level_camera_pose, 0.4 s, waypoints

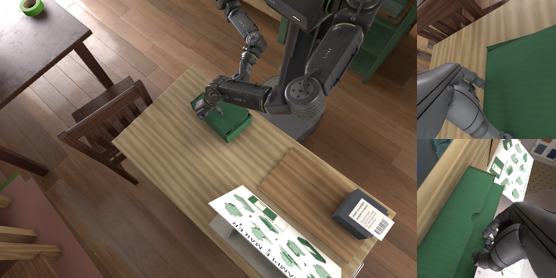R -21 984 633, -85 40 -33, 32 -8 -94, 15, tips 12 20 104, 13 59 105, 6 37 62, -9 34 55, -18 33 50. L -105 999 521, 23 97 -11, 96 -25 -15, 53, tips 15 9 102, 14 -78 107, 5 -36 62, -9 -34 56, -18 -33 50. Base. Camera 1071, -10 92 38, 99 11 0
R495746408415540467532492406015t500500500i500500500m500500500r500500500l500500500 L474750380523597489596475485053t500500500i500500500m500500500r500500500l500500500 B500500500

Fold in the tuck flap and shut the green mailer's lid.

R491740404430562465544499410015i499500500m500500501 L474751380522597490596477485051t499498500
